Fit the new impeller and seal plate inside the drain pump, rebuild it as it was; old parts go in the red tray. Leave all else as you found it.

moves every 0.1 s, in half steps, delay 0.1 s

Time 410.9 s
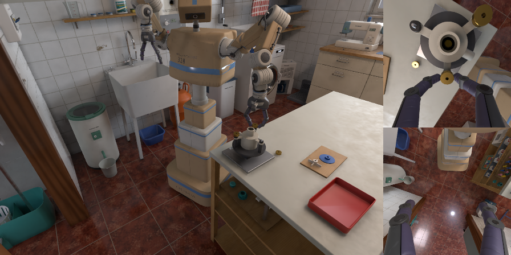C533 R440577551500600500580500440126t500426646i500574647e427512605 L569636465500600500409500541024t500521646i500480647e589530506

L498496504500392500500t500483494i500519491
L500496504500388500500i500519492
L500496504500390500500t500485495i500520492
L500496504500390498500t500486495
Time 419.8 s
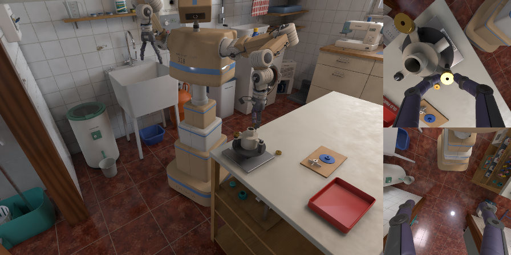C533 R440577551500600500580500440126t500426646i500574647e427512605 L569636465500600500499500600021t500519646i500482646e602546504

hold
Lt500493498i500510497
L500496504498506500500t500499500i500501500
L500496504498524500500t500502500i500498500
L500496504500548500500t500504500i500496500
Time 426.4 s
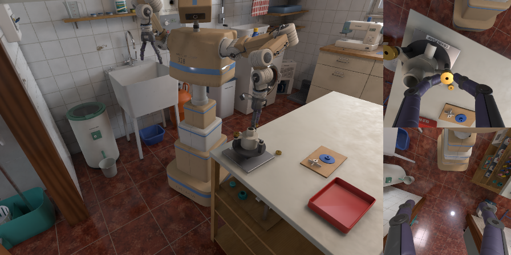C533 R440577551500600500580500440126t500426646i500574647e427512605 L569636466500600500539500592021t500519646i500481646e601546504

L500494502500436500500
L500496502500464500500
hold
hold
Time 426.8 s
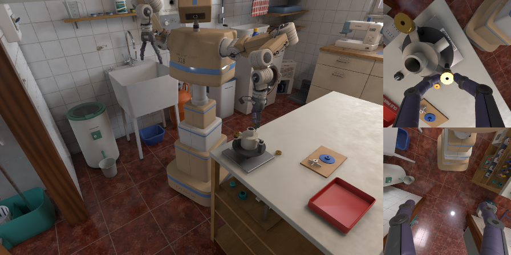C533 R440577551500600500580500440126t500426646i500574647e427512605 L569636465500600500499500600021t500519646i500481646e601546504

hold
Lt500493498i500510497
L500496502498506500500t500501500i500501500
L500496502498524500500t500502500i500498500
L500496504500550500500t500504500i500496500
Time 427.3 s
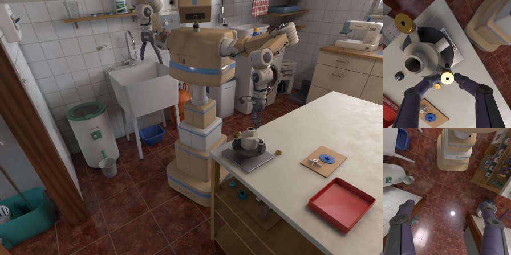C533 R440577551500600500580500440126t500426646i500574647e427512605 L569635465500600500503500600023t500521647i500481647e601546504

L500496504500580500500t500505500i500494500
L500496504500602500500i500496500
L500496504500612500500t500502499
L500496504500616500500i500499500
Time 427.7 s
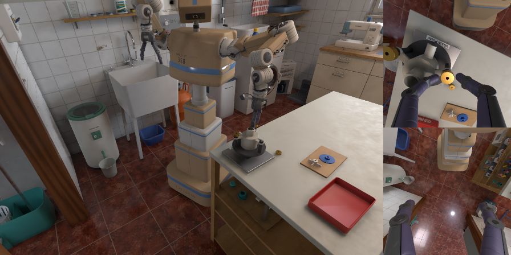C533 R440577551500600500580500440126t500426646i500574647e427512605 L569635465500600500560500580033t500526647i500476647e601544505

L500496504500614500500
L498496504500614500500
L500496504498614500500
L500496504498614500500
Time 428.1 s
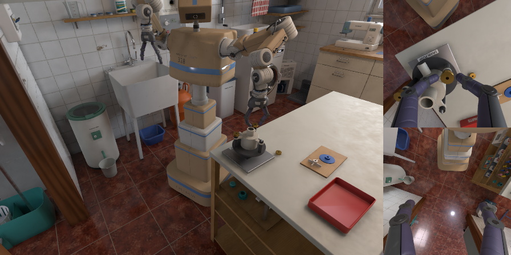C533 R440577551500600500580500440126t500426646i500574647e427512605 L569635465500600500600500508034t500526646i500475647e598540505

L500496502500614500500
L500496502500614498500e476476497
L500496504498614500500
L498496504500616500500
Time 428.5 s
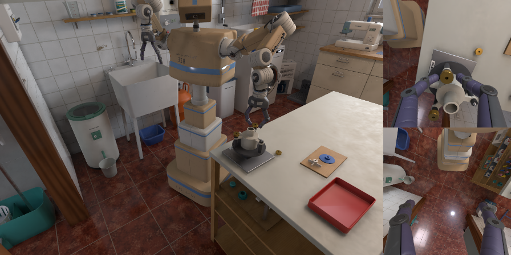C533 R440577551500600500580500440126t500426646i500574647e427512605 L569635465500600500572500430034t500526646i500475647e595536506

L500496504500614500500
L500496502498614500500
L500496502498614500500
L500496504500616500500
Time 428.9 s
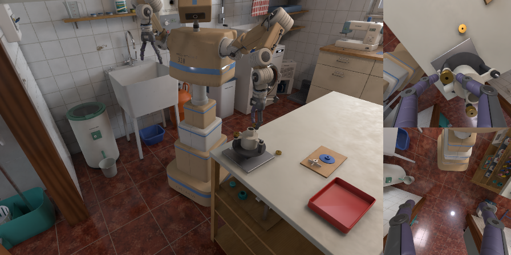C533 R440577551500600500580500440126t500426646i500574647e427511605 L569635465500600500495500400034t500526646i500475647e592532506

L498496504500614500500
L500496504498614500500
L500498504498614500500e486494499
L500496502500612500500e492500496
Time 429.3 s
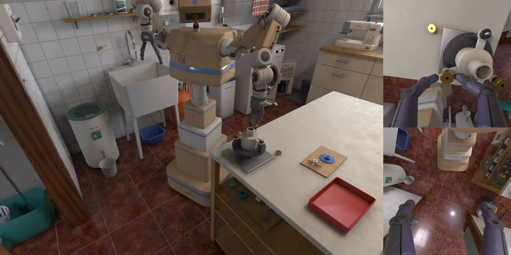C533 R440577551500600500580500440126t500426646i500574647e427511605 L569635465500600500422500438034t500526646i500475647e588528506

L500496502500614500500e496502496
L500496502498616500500e496500498
L500496504498616500500e498502498
L498496504500610500500
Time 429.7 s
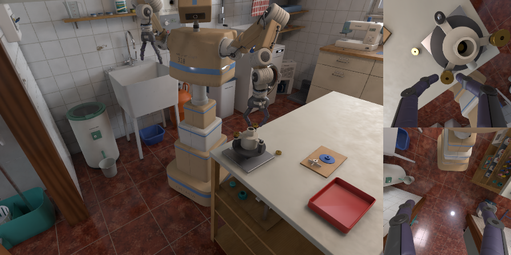C533 R440577551500600500580500440126t500426646i500574647e427512605 L569635465500600500401500517034t500526646i500475647e587528506

L498496504500590500500
L500496502500568500500
L500496502500536500500
hold
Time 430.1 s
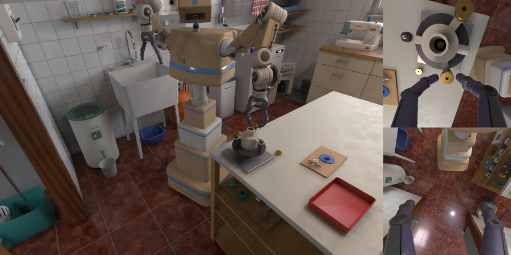C533 R440577551500600500580500440126t500426646i500574647e427512605 L569635465500600500428500569034t500526646i500475647e584526506

hold
Lt500496500i500505500
hold
Lt500496500i500505500
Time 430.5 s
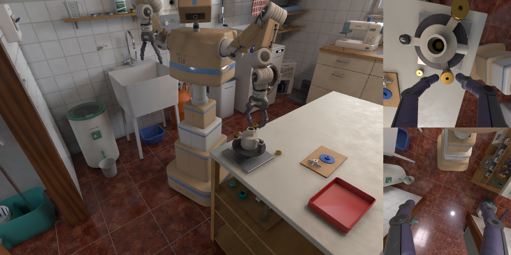C533 R440577551500600500580500440126t500426646i500574647e427512605 L569635465500600500429500571030t500524646i500477647e584526506

L500498504500496500500t500496500i500505500
L500498504500476500500t500496500i500505500
L500496504500452500500t500501500i500501499
L500496504500422500500t500496499i500508497
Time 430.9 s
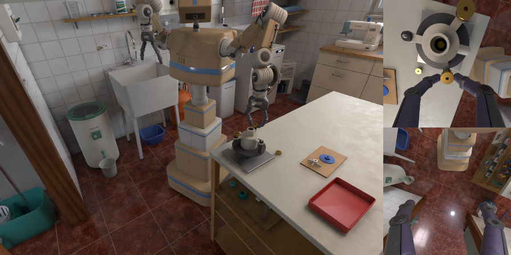C533 R440577551500600500580500440126t500426646i500574647e427512605 L569635465500600500425500566024t500521646i500480647e585526506

L500496504500398500500t500491497i500516494
L500496504500388500500t500487495i500520492
L500496504500386500500
L498496504500384498500t500487495i500519492
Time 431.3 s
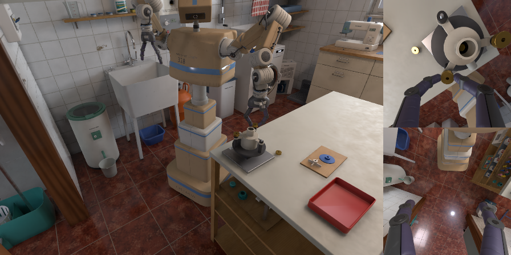C533 R440577551500600500580500440126t500426646i500574647e427512605 L569635465499600500400499492022t500520645i500482646e589529506

L498496504500386498500
L498496504500386500500i500519493
L500496502500386500500
L500496502500384500500
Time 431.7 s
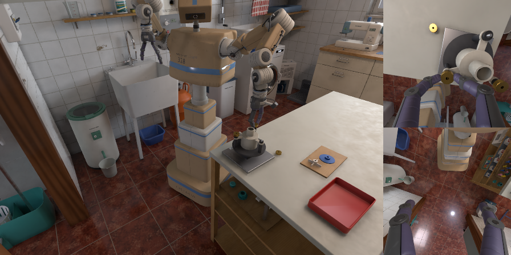C533 R440577551500600500580500440126t500426646i500574647e427512605 L569635466500600500439500420021t500520645i500482646e593533506

L498496504500384500500
L500496502500386500500
L500496502500386500500
L500496502500386500500
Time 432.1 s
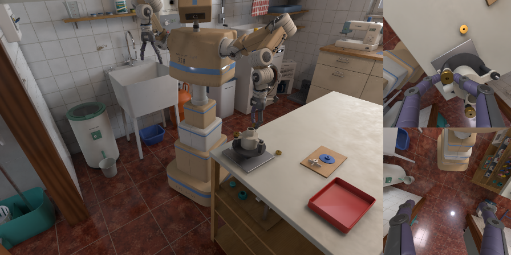C533 R440577551500600500580500440126t500426646i500574647e427512605 L569635465500600500519500402021t500519645i500481646e597537506

L500496502500384500500
L500496502500384500500
L500496502500384498500
L500496502500384498500
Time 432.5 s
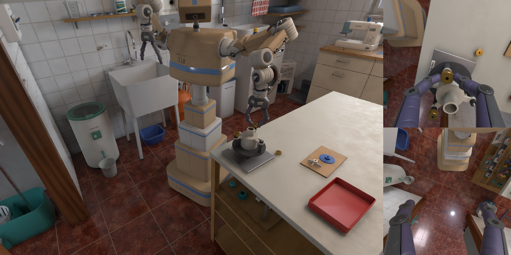C533 R440577551500600500580500440126t500426646i500574647e427512605 L569635466500600500586500449021t500519645i500481646e599541505

L500496502500384500500
L500496502500386500500
L500496504500384500500
L500496504500384500500e498500498
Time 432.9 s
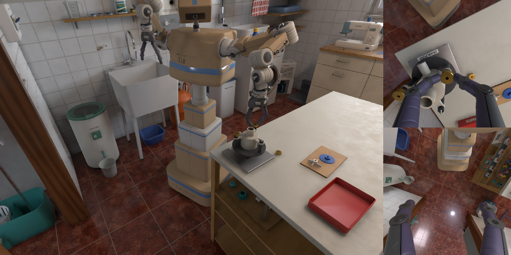C533 R440577551500600500580500440126t500426646i500574647e427512605 L569635465500600500598500521021t500519645i500481646e601545505

L500496502500388500500
L500494502500386500500
L500496504500386500500e496494500
L500496504500408500500
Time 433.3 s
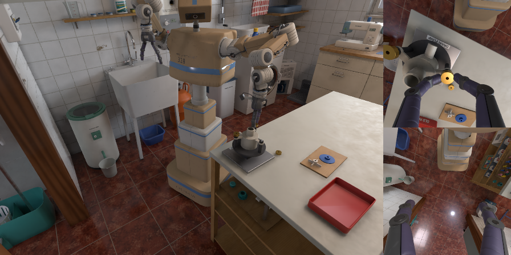C533 R440577551500600500580500440126t500426646i500574647e427512605 L569635465500600500539500592021t500520645i500482646e601546504

L500494504500436500500
L500496504500464500500
hold
hold
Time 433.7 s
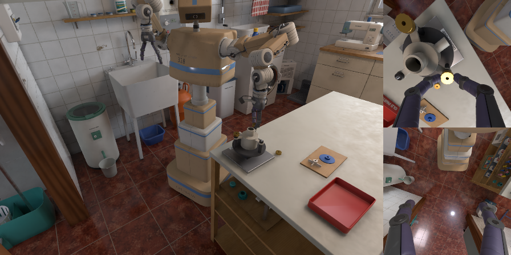C533 R440577551500600500580500440126t500426646i500574647e427512605 L569635465500600500500500600021t500520645i500482646e601545505

hold
Lt500494498i500510497
L500496504500504500500t500501500i500501500
L500496504500524500500t500502500i500498500
L500496504498550500500t500504500i500496500
L500496504498578500500
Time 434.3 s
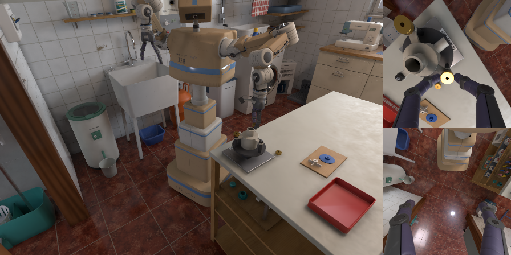C533 R440577551500600500580500440126t500426646i500574647e427512605 L569635465500600500507500600024t500521646i500480647e601545505

L500496504500600498500t500502500i500496500
L500496502500610498500
L500496502500614500500t500501500
L500496504500616500500
